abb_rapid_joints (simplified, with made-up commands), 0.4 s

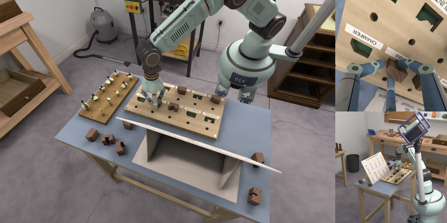R joints 40 45 70 8 58 -135, 456 -394 26, 0 1 -100, -2 100 1, 35, tips 0 -25 146, 23 12 146, -23 12 146. Torso joints 215. Base. Camera 912 -146 612, -57 -23 -79, -36 93 -1
MoveAbsJ [39.6,45.1,70.2,7.9,57.6,-134.6], v10, fine, tool0;
g_MoveTo 34.9;
Set_thumb [0.0,-24.8,145.9];
Set_index [22.7,12.5,146.2];
Set_middle [-22.5,12.2,146.4];
Set_torso [214.8];
Set_base [0.0,0.0,0.0];

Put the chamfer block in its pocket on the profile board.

MoveAbsJ [39.7,44.6,70.1,7.9,58.2,-134.5], v10, fine, tool0;
g_MoveTo 36.8;
Set_thumb [0.0,-26.0,146.5];
Set_index [22.8,12.6,146.2];
Set_middle [-22.3,12.0,146.4];
Set_base [0.0,-0.1,0.0];
